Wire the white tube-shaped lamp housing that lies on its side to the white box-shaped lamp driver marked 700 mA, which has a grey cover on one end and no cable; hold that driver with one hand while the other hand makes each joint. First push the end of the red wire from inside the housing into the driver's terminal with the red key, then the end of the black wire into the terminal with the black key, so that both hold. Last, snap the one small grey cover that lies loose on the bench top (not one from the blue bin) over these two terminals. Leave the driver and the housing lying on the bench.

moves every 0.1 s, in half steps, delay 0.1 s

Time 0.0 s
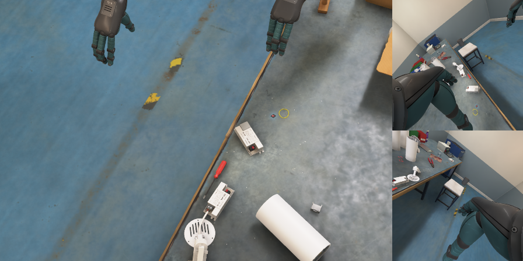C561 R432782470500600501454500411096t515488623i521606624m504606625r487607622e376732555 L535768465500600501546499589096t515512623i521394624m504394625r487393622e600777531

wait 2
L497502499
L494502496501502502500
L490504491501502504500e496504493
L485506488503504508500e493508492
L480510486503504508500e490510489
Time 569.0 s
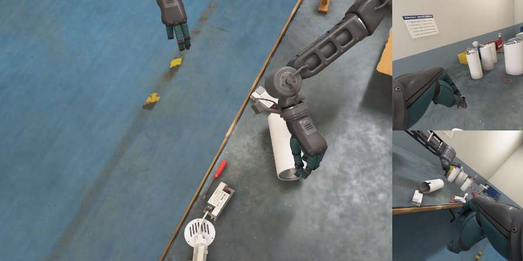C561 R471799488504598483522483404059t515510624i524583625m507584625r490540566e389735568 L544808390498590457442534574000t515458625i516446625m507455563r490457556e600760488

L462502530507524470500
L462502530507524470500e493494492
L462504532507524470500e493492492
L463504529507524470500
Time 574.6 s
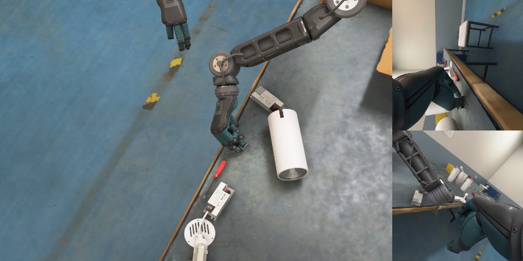C561 R471799488504598483522483404059t515510624i524583625m507584625r490540566e389734568 L509837423555565447565507576000t515463625i516443625m507456566r490459560e577764486

L498498501m499500504r500500504
L497496503m500500502r500500503
L492494507m500500502
L491494510m500500502r500500501
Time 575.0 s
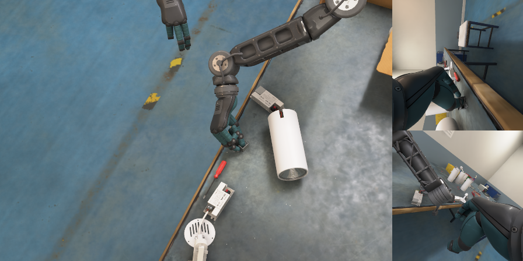C561 R471799488504598483522483404059t515510624i524583625m507584625r490540566e389734568 L508836423555565447565507576000t515464625i516443625m506456571r490460566e577764486

L489492510m500500502
L489490512
L489488510503500503500t500511500i499489500m500500502
L494486506510502509500t500515500i499485500
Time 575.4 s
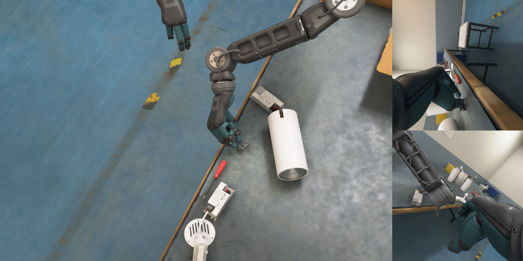C561 R471799488504598483522483404059t515510624i524583625m507584625r490540566e389734568 L506834426554565447565507576001t515465625i516441625m506456574r490460566e576764486

L500482500516502516500
L503478497522504522500
L503478497528504526500
L505478496529504530500
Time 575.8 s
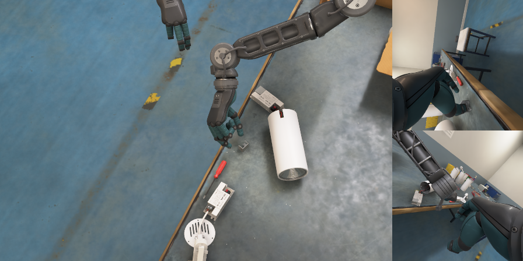C561 R471799488504598483522483404059t515510624i524583625m507584625r490540566e389734568 L505831426545577455566506575021t515478625i515428625m506456575r490460566e581762485

L506482494529504530500
L513488489529504530500e548474492
L518492485529504530500e548472492
L521494482529504528500
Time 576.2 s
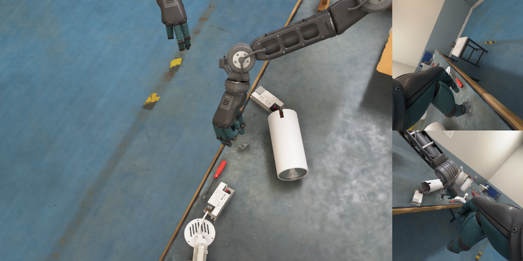C561 R471799488504598483522483404059t515510624i524583625m507584625r490540566e389734568 L507829425524593474567503574021t515479625i515428625m506456575r490460566e594757483

L523498482529504528500
L523498482531504530500
L525500481531504530500
L525500479529504530500
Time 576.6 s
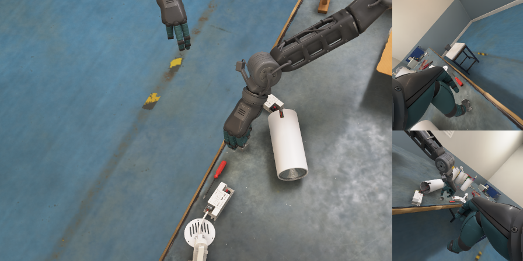C561 R471799488504598483522483404059t515510624i524583625m507584625r490540566e389735568 L511829422505600494568501573021t515479625i515428625m506456575r490460566e601752483

L523502482529504530500
L520504485529504530500
L517508488531504530500
L513514489531504530500
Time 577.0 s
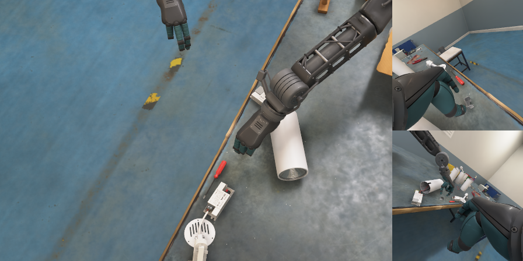C561 R471799488504598483522483404059t515510624i524583625m507584625r490540566e389735568 L515829419485598514570500572021t515479625i515428625m506456575r490460566e604749482

L508514493526504527500
L507512496520502523500
L504508499513502515500
hold
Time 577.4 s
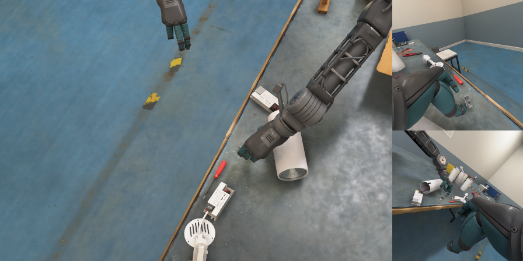C561 R471799488504598483522483404059t515510624i524583625m507584625r490540566e389735568 L516831418471592528570500571021t515479625i515428625m506456575r490460566e601753483

hold
hold
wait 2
L499502503
L497504505501498502500
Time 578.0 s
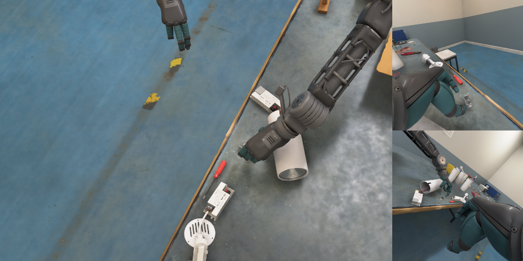C561 R471799488504598483522483404059t515510624i524583625m507584625r490540566e389735568 L515832418470591529571500571021t515479625i515428625m506456575r490460566e600754484

L498508507
L498510507500498500500
L496510506500498500500
L494510506500498500500
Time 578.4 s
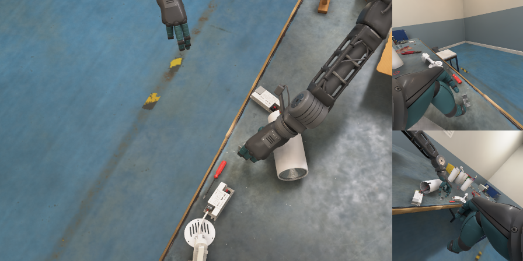C561 R471799488504598483522483404059t515510624i524583625m507584625r490540566e389735568 L515833420470591529570500572021t515479625i515428625m506456575r490460566e601755484

L496512506500498500500
L496512508
L497512505
L496510506
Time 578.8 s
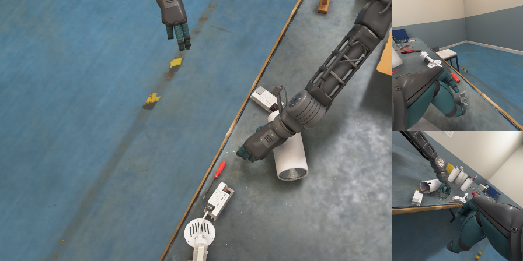C561 R471799488504598483522483404059t515510624i524583625m507584625r490540566e389735568 L514835421469591529569501572021t515479625i515428625m506456575r490460566e600756485

L497510503
L497508503
hold
hold
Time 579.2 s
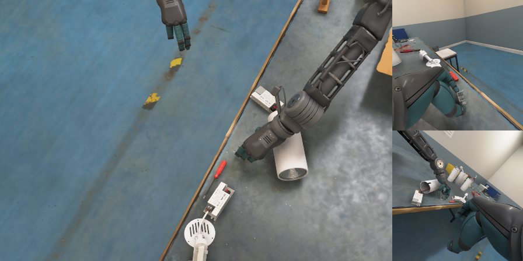C561 R471799488504598483522483404059t515510624i524583625m507584625r490540566e389735568 L513837422469591529569500572021t515479625i515428625m506456575r490460566e599757485

hold
Lt500494500i500505500
L501500502
Lt500494500i500505500
Lt500495500i500505500
Lt500495500i500505500
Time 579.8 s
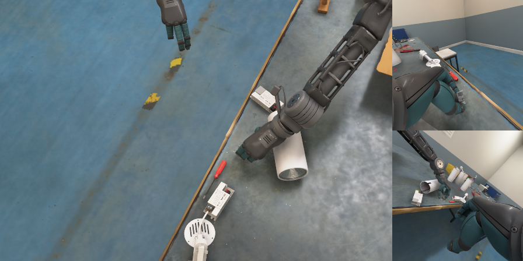C561 R471799488504598483522483404059t515510624i524583625m507584625r490540566e389735568 L514837422469591529569500572013t515473625i515433625m506456575r490460566e600757485

Lt500495500i500505500
Lt500499499i500502499
Lt501495498i501506498m500500498r500500499
Lt501491497i502509497m500500497r500500497
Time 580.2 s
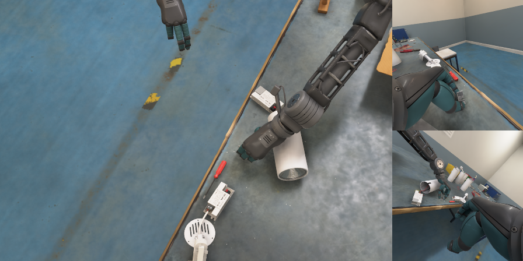C561 R471799488504598483522483404059t515510624i524583625m507584625r490540566e389735568 L514837422469591529569501572010t515471625i515435626m506456575r490460566e600757485

Li501508498
Lm500500497r500500497
Lt500493498m500500497r500500497
Li501508498m500500497
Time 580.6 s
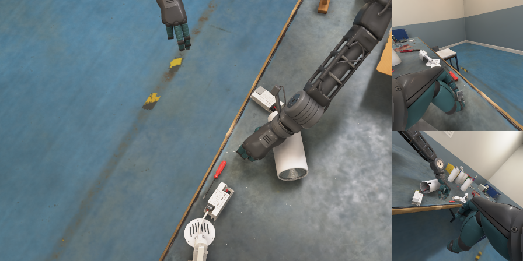C561 R471799488504598483522483404059t515510624i524583625m507584625r490540566e389735568 L514837422469591529569500572008t515469624i515436625m506456571r490460563e600757485

L500496500m500500497r500500497
L500488500e506486494
L498476501m500500497r500499497e512480492
L496466501
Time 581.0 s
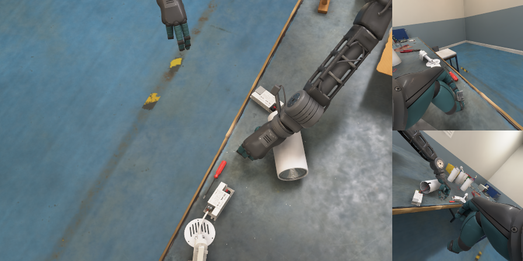C561 R471799488504598483522483404059t515510624i524583625m507584625r490540566e389734568 L513836422469591529569500572008t515469624i515436625m507456568r490460559e601754484

L493462504m500500497r500499498
L492460509
L494468508t501493499m500500497r500499498
hold
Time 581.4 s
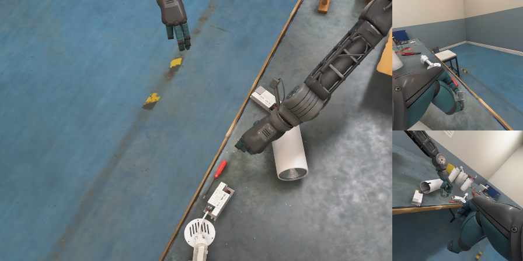C561 R471799488504598483522483404059t515510624i524583625m507584625r490540566e389734568 L512829423469591529569501572008t515469624i515436625m507456565r490459557e603752484

hold
hold
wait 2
Rt501501500
Rt516507501i501510499m500504501r500500501
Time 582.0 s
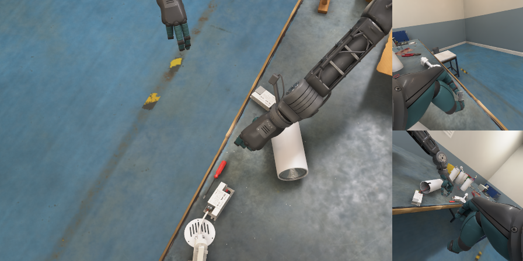C561 R471799488504598483522483404059t515510624i524583625m507584625r490540566e389734568 L512827423469591529569501572008t515469624i515436625m507456563r490458556e604751484

Rt543530494i501528494m500519501r500499516
Rt554554478i502544485m499544495r497525548
Rt539571460i502549473m498558482r493576548
Rt503569454m498544481r493599519
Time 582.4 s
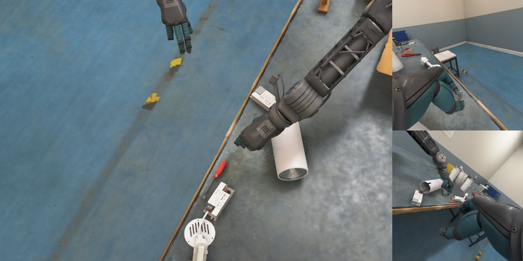C561 R471799488504598483522483404056t565545614i525618617m506614626r489546599e389734568 L512827423469591529569501572008t515469624i515436625m507456563r490458556e604751484

Ri501516486r496579489
Rt490518486i500504497m499510491
Rt496501501i497493507m499498501r500510491
Rt498486510i491464526m499461518r500482511
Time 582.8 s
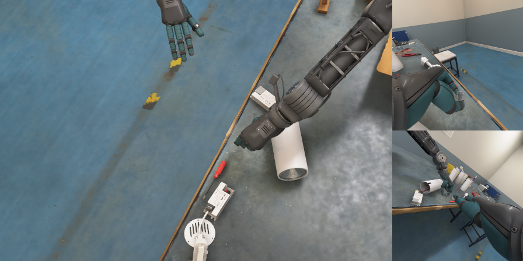C561 R471799488504598483522483404031t562600576i527642598m504650606r483639603e389734568 L512827423469591529569501572008t515469624i515436625m507456563r490458556e604751484

Rt488473513i490431529m500412506r503430513
Rt475461508i493422519m502405470r506404481
Rt466458495i499439503m503435450r507423454
Rt474470493r504466452
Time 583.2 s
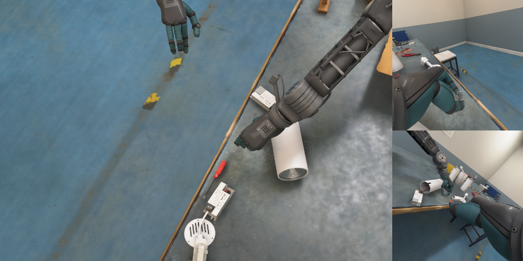C561 R471799488504598483522483404000t549577589i516580629m504566614r486574616e389734568 L512827423469591529569501572008t515469624i515436625m507456563r490458556e604751484

Rt484481495i501490498m501496485
Rt492493497i500499500m500499496r500500492
Ri500498500r500500497 L501498502499500498500
R504506492497498499500t498499497 L501496508493498492500
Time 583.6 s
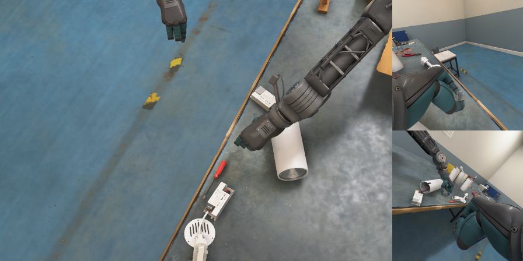C561 R471799488504598483522483404000t522545583i517549625m506543575r490540568e389734568 L512827423469591529569500572008t515469624i515436625m507456563r490458556e605751483

R508512485495496497500 L499490515485498486500
R511518475491492497500 L498486526478498480500
R513520470488490496500i500499500 L498482532475500477500
R514522468487490494500 L499482536472500474500
